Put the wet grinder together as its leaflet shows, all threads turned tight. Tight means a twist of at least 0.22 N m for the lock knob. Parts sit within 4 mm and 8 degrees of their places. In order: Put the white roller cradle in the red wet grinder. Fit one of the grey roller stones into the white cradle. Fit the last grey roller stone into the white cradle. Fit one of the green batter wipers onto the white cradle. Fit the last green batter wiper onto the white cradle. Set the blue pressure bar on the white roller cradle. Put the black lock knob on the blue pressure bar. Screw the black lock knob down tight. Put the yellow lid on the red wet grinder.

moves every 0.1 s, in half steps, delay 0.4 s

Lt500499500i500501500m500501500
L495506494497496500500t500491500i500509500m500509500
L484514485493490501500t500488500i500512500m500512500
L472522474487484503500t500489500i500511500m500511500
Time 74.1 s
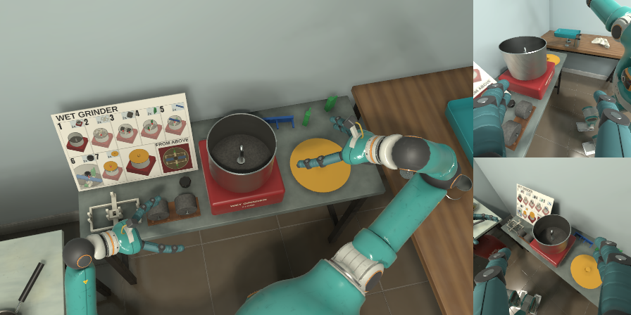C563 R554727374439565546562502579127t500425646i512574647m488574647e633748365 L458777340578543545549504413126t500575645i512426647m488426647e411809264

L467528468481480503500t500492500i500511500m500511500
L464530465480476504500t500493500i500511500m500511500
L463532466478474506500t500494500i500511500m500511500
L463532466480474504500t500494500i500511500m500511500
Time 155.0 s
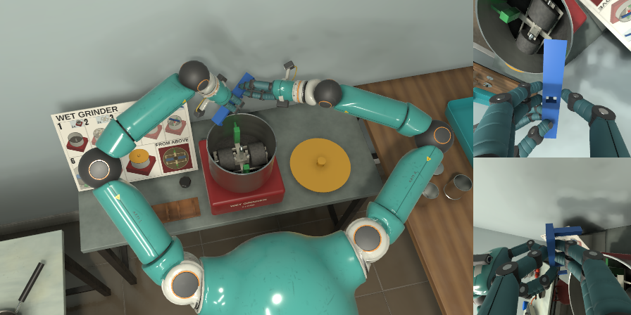C563 R511749432410531532540587529004t500488645i512508646m488509646e632744387 L500754423536587533427504568025t500521646i512479647m488479647e427721353

Ri500475486m500474485 Lt500472486i500524491m500524491
Li500525490m500525490
Rt500524487i500481490m500480489
Rt500509496i500493497m500493497
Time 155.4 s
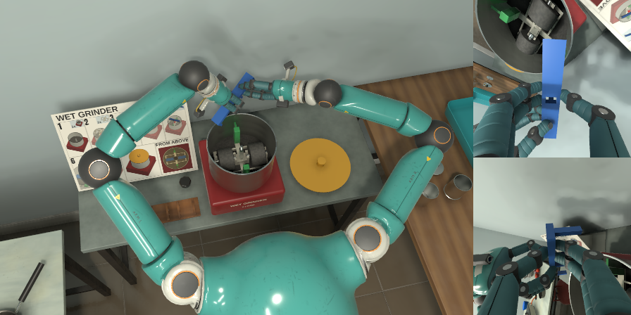C563 R511749432410531532540587529004t500488645i512509646m488509646e632744387 L500754423536587533427504568022t500519644i512480646m488480646e427721353

Rt500499500i500501500m500501500 Li500524490m500524490
Rt500498500i500502500m500502500
Rt500497500i500503500m500503500
Rt500496500i500504500m500504500
Rt500489500i500511500m500511500 Lt500473487i500523491
Rt500491500
Rt500495500i500508500
hold
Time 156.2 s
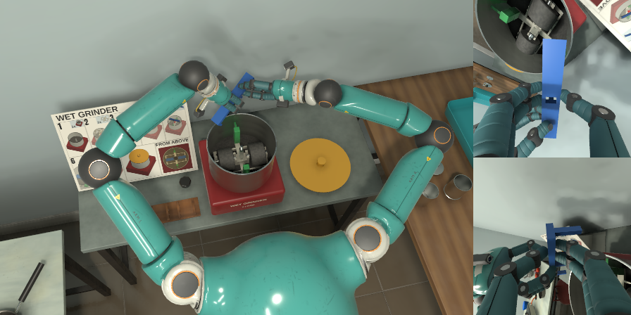C563 R511749432410531532540587529009t500486645i512511646m488511647e632744387 L500754423535588533427504568022t500519644i512480646m488480646e427721353

R502498499
R518494493m500501500
R538488488
R562482483
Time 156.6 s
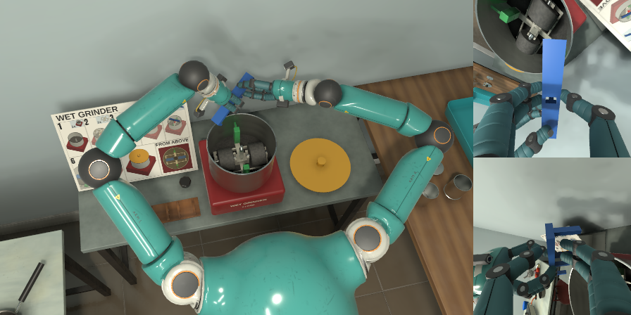C563 R511749432410531532540587529029t500476645i512521646m488521647e632744387 L500754423535587533427504568022t500519644i512480646m488480646e427721353

R581482480500502500500 L502500499
R593494488499512493500 L505510490497508505500
R597508498497520484500 L508520482493518514500
R593520509494526481500 L510526478492524518500
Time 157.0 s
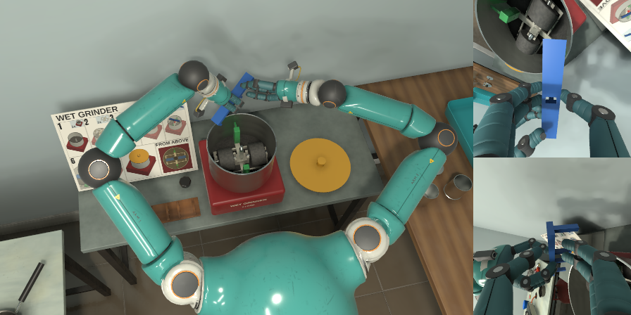C563 R515748431410531532540587529030t500476645i512523646m488523647e635744385 L500754423536587533427504568022t500519644i512480646m488480646e427721353

R585526516493530480500 L512526477490526519500
R577532518493530477500 L512526477490526519500
R574534521493530477500 L511524480491526521500
R572536522494530478500 L511524480491526521500
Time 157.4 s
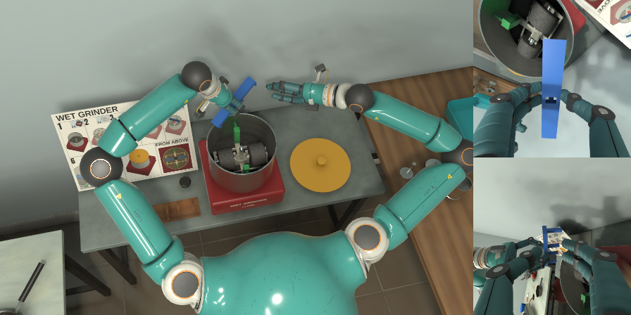C563 R534746428415536539547585525030t500476645i512523646m488523647e647744372 L501756421533590529431502572022t500519644i512480646m488480646e428721354

R572536525494530478500 L511524480490526522500
R572536525493530480500 L510526478489526520500
R568534523494526481500 L510528478490526519500e532496515
R554526516497520487500 L511530480491528521500
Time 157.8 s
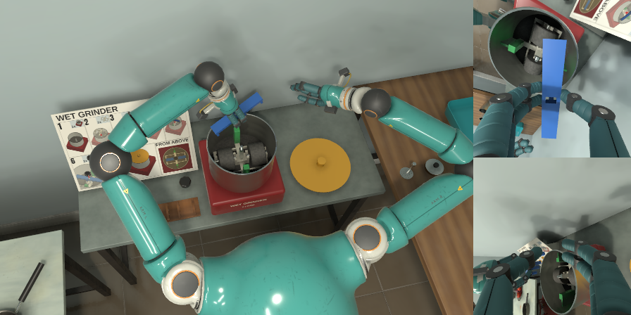C563 R552753432432550553563577508030t500476645i512523646m488523647e653743363 L503762416524596517446498584022t500519644i512480646m488480646e433721358

R537518513498514491500 L513530478491526521500
R519510507 L510532484493518514500
L505530490495510507500
L500518494
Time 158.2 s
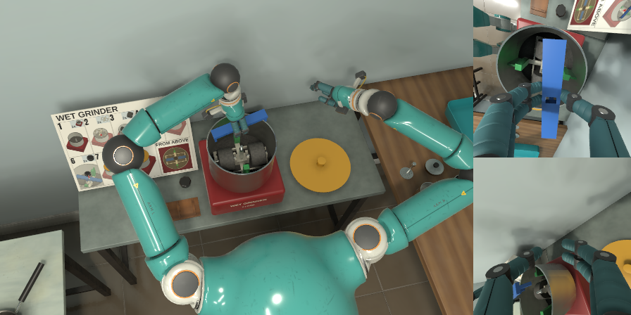C563 R566760437450560562573568492030t500476645i512523646m488523647e655744360 L504767412513599507462498592022t500519644i512480646m488480646e440721362

Lt500474488
L500500500500500500500
hold
hold
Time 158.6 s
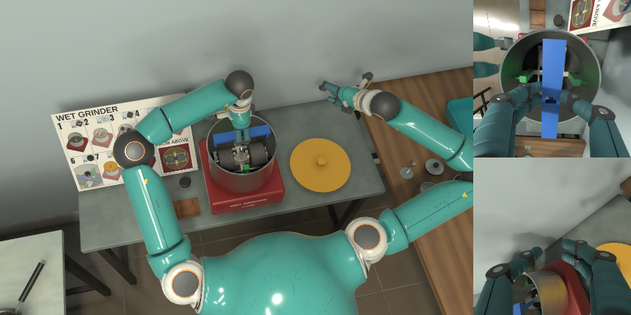C563 R573764439459564565575564485030t500476645i512523646m488523647e656744358 L506773408501600501477499597022t500519644i512480646m488480646e444722365

Li500522491m500522491
hold
hold
L500518500
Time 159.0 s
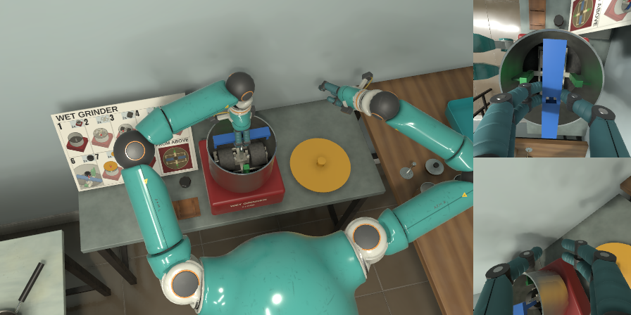C563 R573764439459564565575564485030t500476645i512523646m488523647e656744358 L506775407501600500478500598022t500519644i512480646m488480646e444722365

L502536499499500498500
L500546497
L500544500t500475488
L500540500
L500532500
L500526500
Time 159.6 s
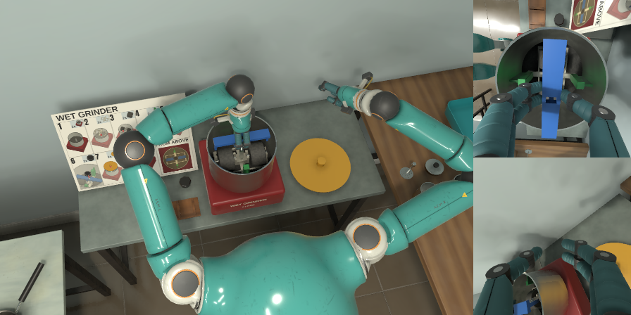C563 R573764439459564565575564485030t500476645i512523646m488523647e656744358 L507779407501600500478500598022t500519644i512480646m488480646e444724366

L500520500
L499518498
L500518500
L500518500
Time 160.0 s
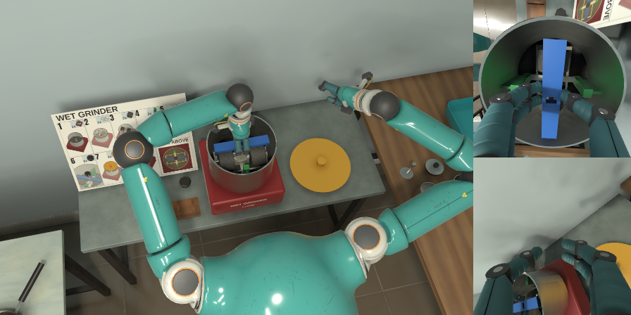C563 R573764439459564565575564485030t500476645i512523646m488523647e656744358 L507787407501600500478501598022t500519644i512480646m488480646e443727368

L502518499
L500520500
L500518500e497502500
L500512500e499498498
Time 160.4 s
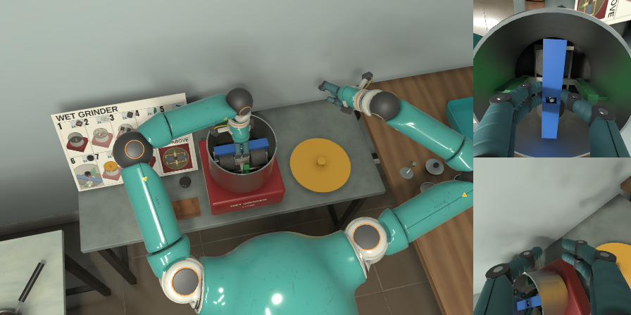C563 R573764439459564565575564485030t500476645i512523646m488523647e656744358 L506792407501600500478501598022t500519644i512480646m488480646e442729368

hold
hold
hold
hold
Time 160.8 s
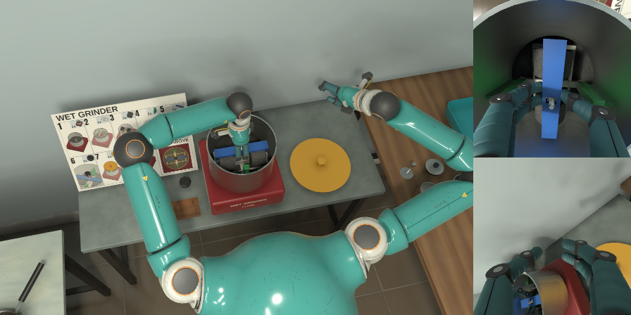C563 R573764439459564565575564485030t500476645i512523646m488523647e656744358 L507795407501600500478500598022t500519644i512480646m488480646e442730369

Lt500487495i500511496m500512496
R500500500 Lt500499500i500501500m500501500
Lt500501500i500499500m500499500
Lt500502500i500497500m500497500
Lt500503500i500496500m500496500
Lt500506500i500495500m500495500
Lt500506500
hold
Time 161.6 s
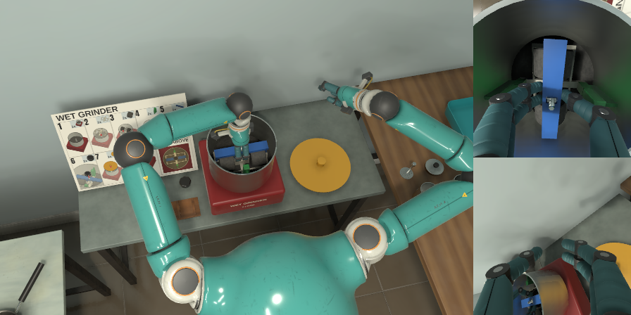C563 R573764439459564565575564485030t500476645i512523646m488523647e656744358 L507796407501600500478500598025t500521645i512479646m488479646e442730369

hold
Lm500499500
L500490500i500499500
L500472500
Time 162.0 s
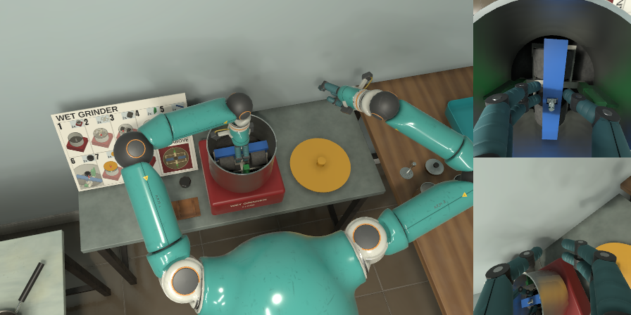C563 R573764439459564565575564485030t500476645i512523646m488523647e656744358 L507796407501600500478500598035t500526645i512474646m488474646e442730369

L494448500500498500500t500509500i500490500m500491500
L489430499500496500500t500510500m500490500
L468428496500490500500
L437442494500480500500
L411462492500474500500
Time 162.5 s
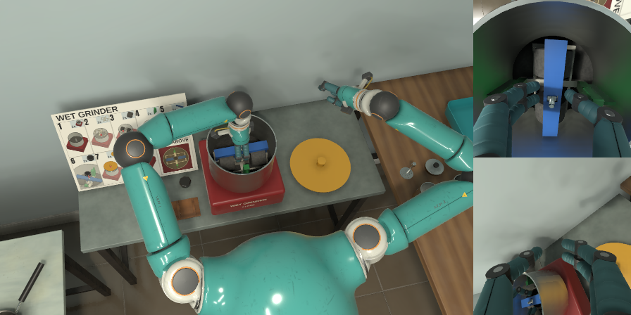C563 R573764439459564565575564485030t500476645i512523646m488523647e656744358 L507794407501600500478501598038t500528645i512473646m488473646e442729369

L399480490500470500500e434494451
L396492490498468501500e434500449
L397500489498468501500e438506450
L403516489498466501500
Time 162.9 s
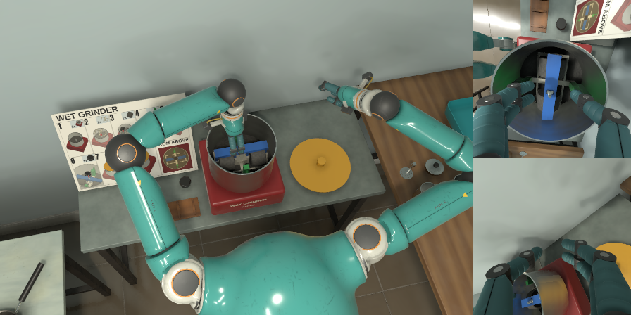C563 R573764439459564565575564485030t500476645i512523646m488523647e656744358 L499780407502600500470500596057t500538645i512464646m488464646e437724363

L410538491500466503500
L427564492500466503500
L451584495498466501500
L472596498498466501500
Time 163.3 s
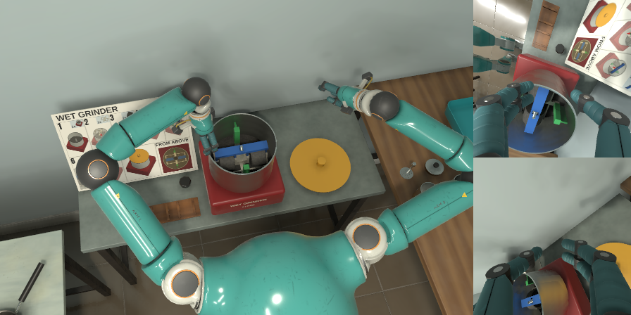C563 R573764439459564565575564485030t500476645i512523646m488523647e656744358 L477777404502600500449501586057t500538645i512464646m488463646e423724352

L489602499501466502500e490526506
L496604498501468502500e495524512
L500602497500470500500e497530518
L502600499500472500500e501532523
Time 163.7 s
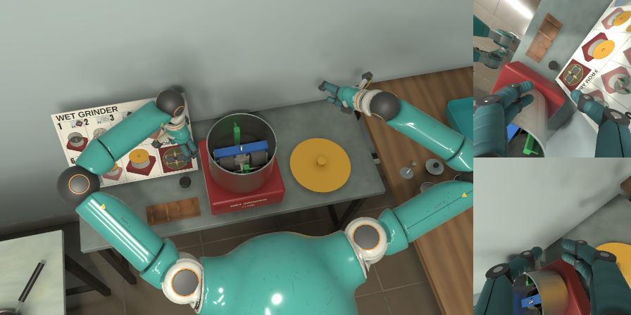C563 R573764439459564565575564485030t500476645i512523646m488523647e656744358 L462790403501600500429501570057t500538645i512464646m488463646e413730346

L500592500500476500500e504530523
L500572500500484500500
L502552499500492500500
L502530499
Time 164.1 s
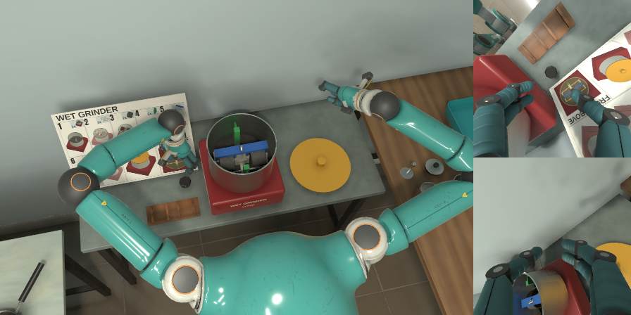C563 R573764439459564565575564485030t500476645i512523646m488523647e656744358 L460812403500600500414500551057t500538645i512464646m488463646e411736348

L500512500
hold
hold
hold
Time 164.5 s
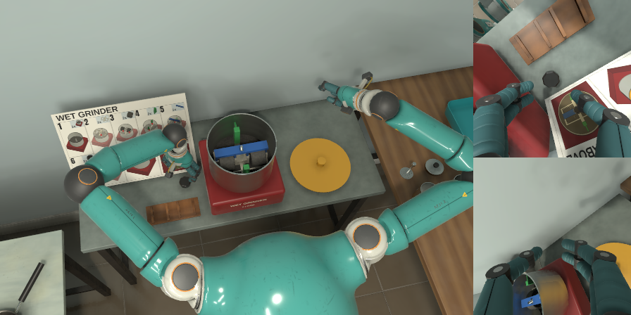C563 R573764439459564565575564485030t500476645i512523646m488523647e656744358 L460827403500600500408500540057t500538645i512464646m488463646e412742353

hold
L500514500
L500530500
L499540498
L497542500
L500540500
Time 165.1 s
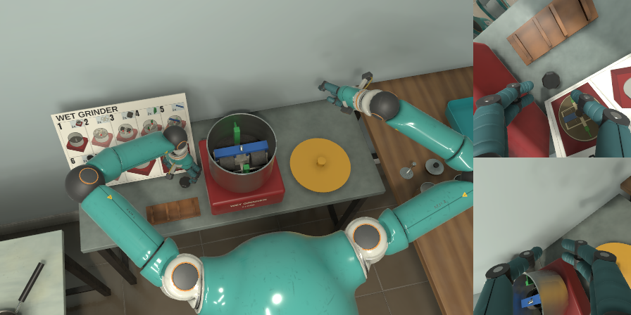C563 R573764439459564565575564485030t500476645i512523646m488523647e656744358 L460829403500600500408500540057t500538645i512464646m488463646e412743353

L500536500
L500530500
L500522500
L500512500
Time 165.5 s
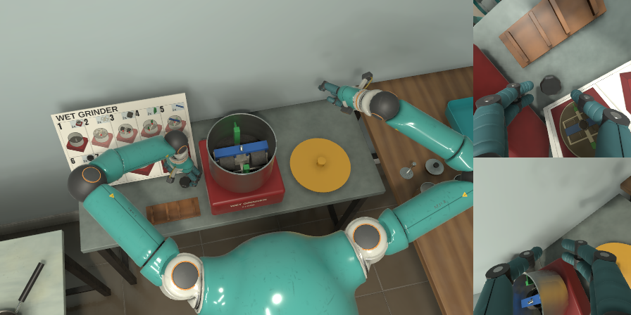C563 R573764439459564565575564485030t500476645i512523646m488523647e656744358 L460837403500600500408500540057t500538645i512464646m488463646e412746355

hold
hold
hold
hold
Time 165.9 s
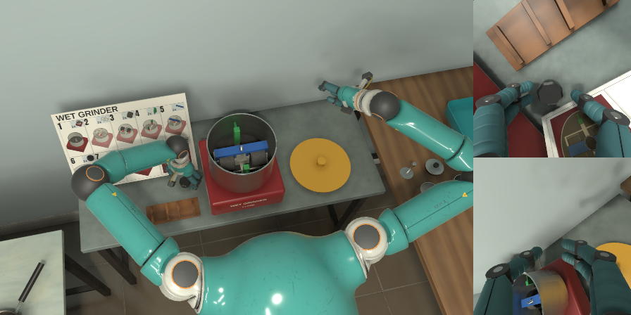C563 R573764439459564565575564485030t500476645i512523646m488523647e656744358 L460843403500600500408500540057t500538645i512464646m488463646e413750357

Lt500492500i500508500m500508500
Lt500488500i500512500m500512500
Lt500488500m500512500
Lt500496500i500503500m500503500
Lt500492498i500506499m500506499
Lt500480493i500516496m500515496
Lt500469486i500525491m500525491
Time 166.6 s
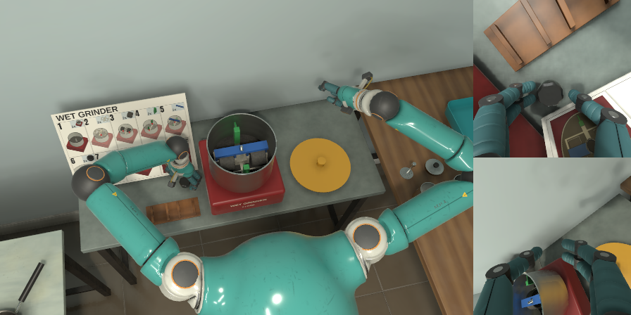C563 R573764439459564565575564485030t500476645i512523646m488523647e656744358 L460844403500600500408500540046t500532645i512469646m488469646e413750357

Lt500469485i500526490m500525490
R503510495500496497500t500491500i500509500m500509500 L500490500t500469485i500527490m500526490
R509526489505488493500t500489500i500511500m500511500 L500470500e499482493
R515540484506480489500 L501444502500498500500e499468487
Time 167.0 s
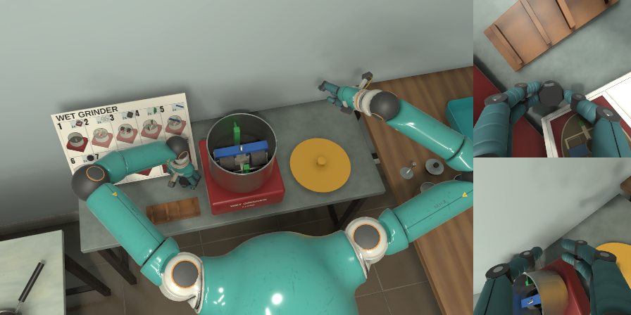C563 R573764439459564565575564485030t500476645i512523646m488523647e656744358 L460844403500600500408500540032t500524644i512475646m488475646e413750357

R518552479508474488500 L501422502500496500500e494462478
R520558477509470486500 L500408500500492500500e495462476
R520556477511470485500 L500398500500490500500e498454473
R518554479510470484500 L500394500498488501500
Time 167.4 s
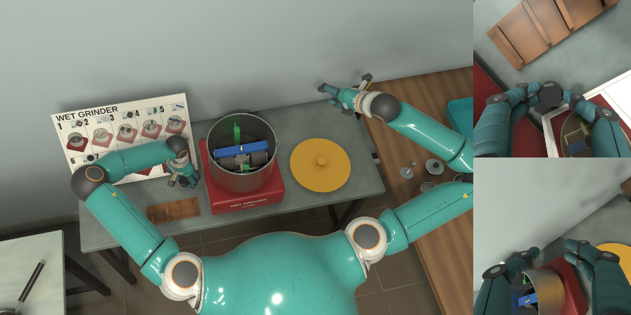C563 R574766438458564564577562489043t500470645i512529647m488529647e657744356 L460841403500600500408500540030t500523644i512476646m488476646e413748356

R517552480510468484500 L500392500498486501500
R517552480510468484500 L501392502500486500500
R517550480511468485500e507508481 L501394502500486500500
R517548480511468485500 L505392503500484500500
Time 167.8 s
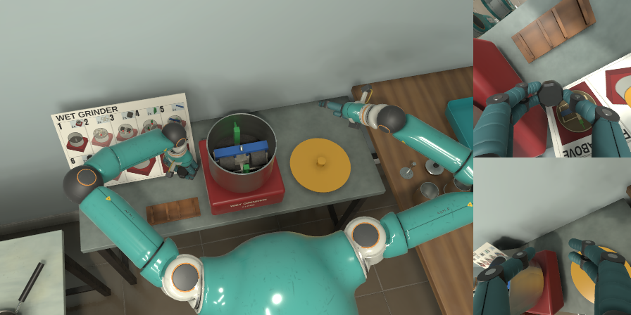C563 R578778433452564559584554510052t500465645i512534647m488534647e660745347 L460822403500600501406500535030t500523644i512476646m488476646e412739351

R515546481511468485500 L517394504498484501500t500470486i500526490
R518550481510470484500 L539406506498486501500
R518548481510470484500 L563420509500486500500e548458522
R518548481510468484500 L583442510500484500500e560460530
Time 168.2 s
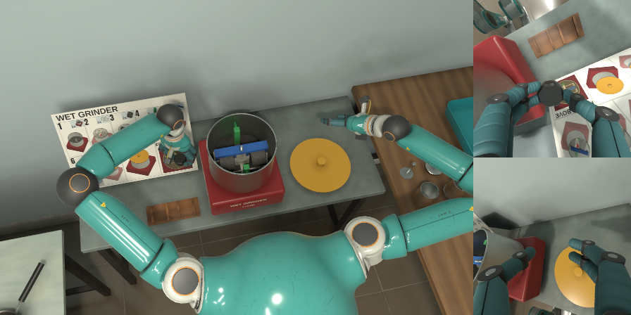C563 R581789429446566553584542533052t500465645i512534647m488534647e661745342 L460799403500600501403500525030t500523644i512476646m488476646e412731346

R517550483510468484500 L597464511500484500500e568468539
R517550483511468485500 L603486511500486500500e572476543
R515550481512468484500 L607494513500486500500
R517552480512470484500 L603500511500488500500
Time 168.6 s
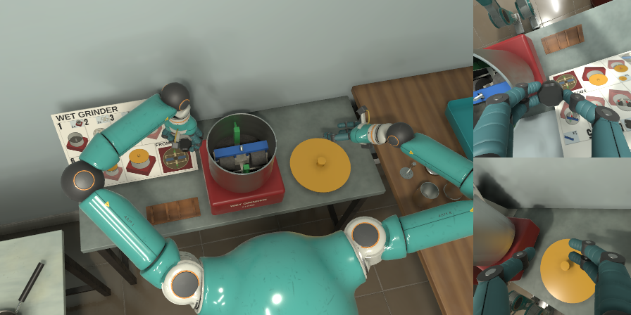C563 R585799425443569545579530554052t500465645i512534647m488534647e662746340 L468779404500600500401500514030t500523644i512476646m488476646e419723347

R516556478510470484500 L594502511500490500500
R514558480510468484500 L576500508502492499500
R513562481511468485500 L555500505502494499500
R507558486508476488500 L532500504
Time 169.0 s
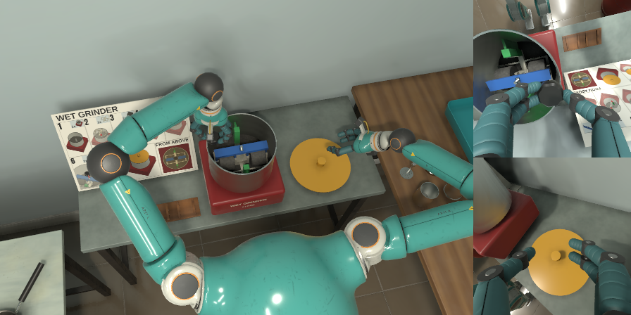C563 R588810420442572537566516573052t500465645i512534647m488534647e662747340 L490774406500600500400500503030t500523644i512476646m488476646e434717356

R496544495505488493500 L513500502
R490526501 L501500502
R494512500500498500500
hold
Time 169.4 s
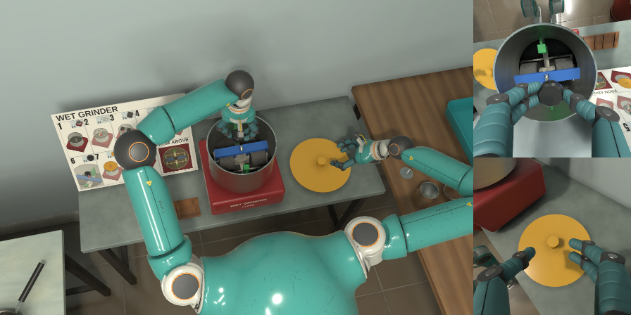C563 R592823416443576530549503587052t500465645i512534647m488534647e662748342 L506774408500600500400500497030t500523644i512476646m488476646e447716362

hold
L500500500
hold
hold
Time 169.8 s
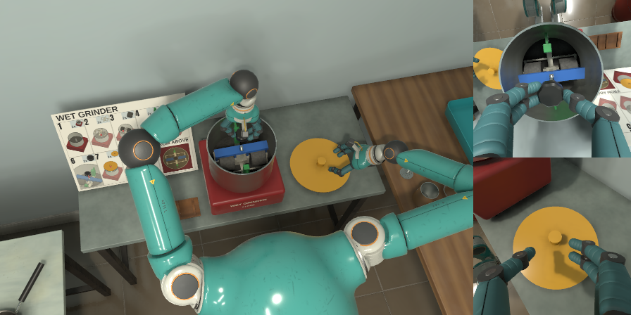C563 R591830415443577528544499590052t500465645i512534647m488534647e661748346 L508774408500600500400500496030t500523644i512476646m488476646e449716363

L500516497499498496500
L499534496499498493500
L497542497
L499538498
L500530500499502498500
L501522502
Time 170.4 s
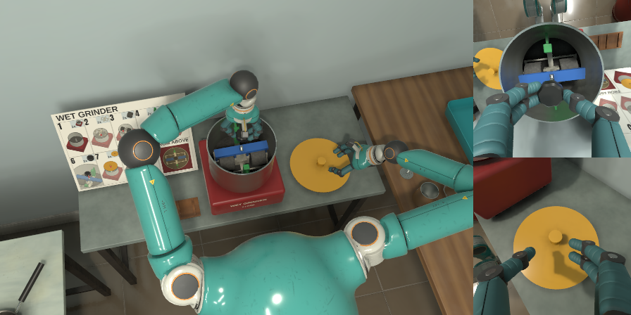C563 R591830415443577528544500590052t500465645i512534647m488534647e661748346 L508775408501600500400501496030t500523644i512476646m488476646e448717363

L500518500500500500500
L502518499
L502518499t500471487
L500516500
